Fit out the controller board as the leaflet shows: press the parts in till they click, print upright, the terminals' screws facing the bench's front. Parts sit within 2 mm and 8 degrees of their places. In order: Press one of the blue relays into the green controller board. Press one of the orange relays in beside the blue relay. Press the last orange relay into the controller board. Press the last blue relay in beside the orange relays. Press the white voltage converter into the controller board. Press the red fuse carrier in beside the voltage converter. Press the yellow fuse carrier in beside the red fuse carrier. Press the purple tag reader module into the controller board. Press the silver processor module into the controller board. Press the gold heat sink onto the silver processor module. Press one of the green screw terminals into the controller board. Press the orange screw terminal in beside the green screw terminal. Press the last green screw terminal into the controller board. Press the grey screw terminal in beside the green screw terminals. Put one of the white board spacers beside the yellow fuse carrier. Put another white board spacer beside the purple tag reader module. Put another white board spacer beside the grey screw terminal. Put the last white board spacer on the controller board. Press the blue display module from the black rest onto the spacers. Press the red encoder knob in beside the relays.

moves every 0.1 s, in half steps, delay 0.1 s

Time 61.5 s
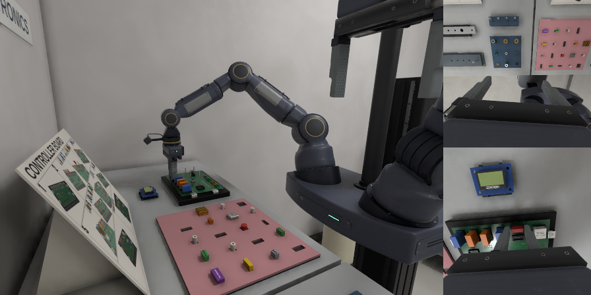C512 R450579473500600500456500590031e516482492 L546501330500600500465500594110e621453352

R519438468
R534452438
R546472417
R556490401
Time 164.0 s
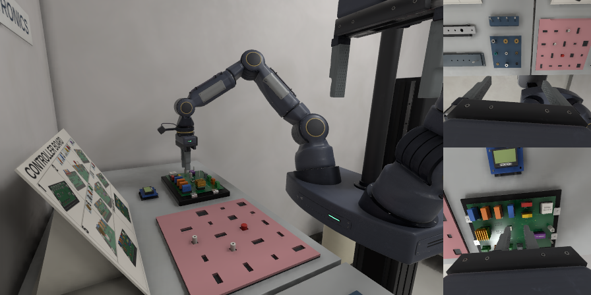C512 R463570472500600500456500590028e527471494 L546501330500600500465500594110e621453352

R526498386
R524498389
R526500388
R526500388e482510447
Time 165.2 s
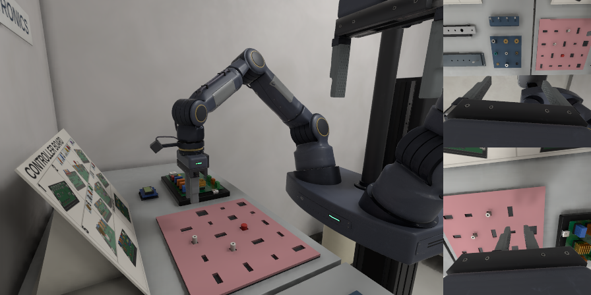C512 R478570398500600500456500590028e520478455 L547501330500600500465500594110e621453352

R519534422
R511540450
R504534480
R503524495
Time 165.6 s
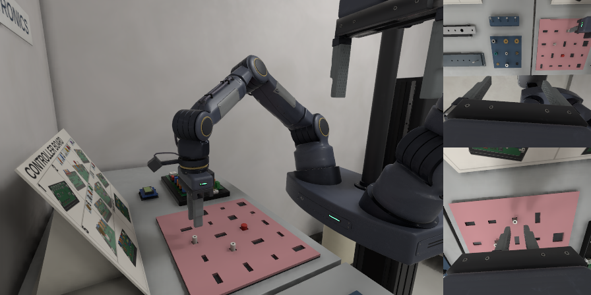C512 R482576381500600500456500590028e519485442 L547501330500600500465500594110e621453352

hold
hold
hold
R501500502
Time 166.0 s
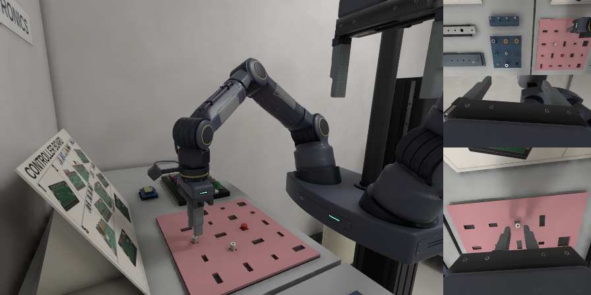C512 R482580380500600500456500590028e518487440 L547501330500600500465500594110e621453352

hold
R501506504
R502518506
R502528506
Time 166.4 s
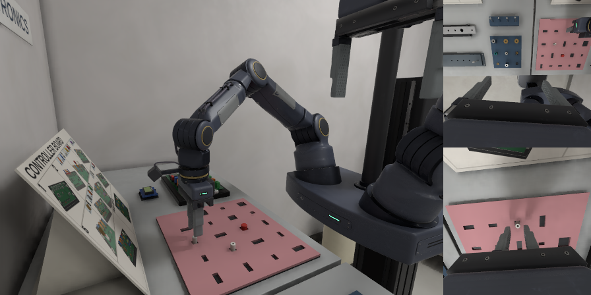C512 R482580380500600500456500590028e518487440 L547501330500600500465500594110e621453352

R501530504
R501522502
R501514502
hold
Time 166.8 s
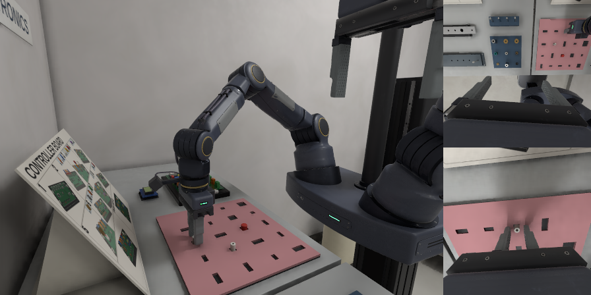C512 R482586380500600500456500590028e517490439 L547501330500600500465500594110e621453352

hold
R503498501500500500472
hold
hold
R501498502
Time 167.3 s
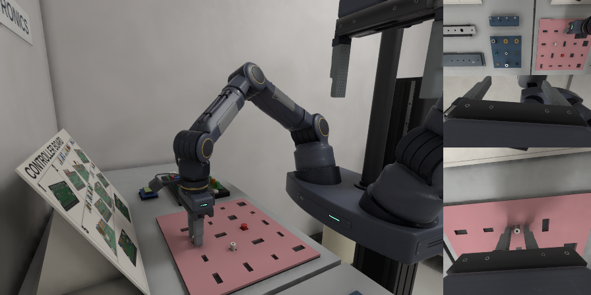C512 R482587380500600500456500590020e517490439 L547501330500600500465500594110e621453352

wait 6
R501498504
hold
hold
R501484504
R500468506
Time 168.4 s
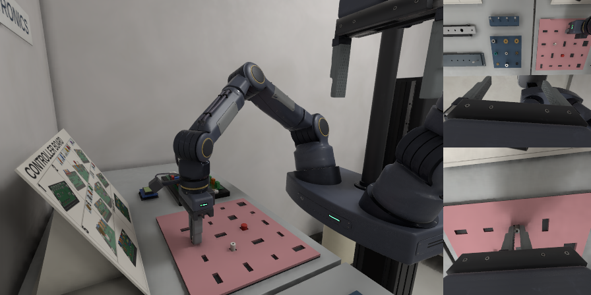C512 R482587380500600500456500590011e517490439 L547501330500600500465500594110e621453352

R498452520e505474528
R500446538e505466540
R497446566e507456559
R495452588e509452573
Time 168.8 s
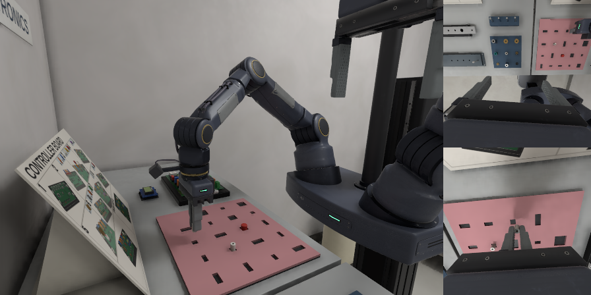C512 R482580383500600500456500590011e518485444 L547501330500600500465500594110e621453352

R493462607
R493470614
R494478616
R494484616
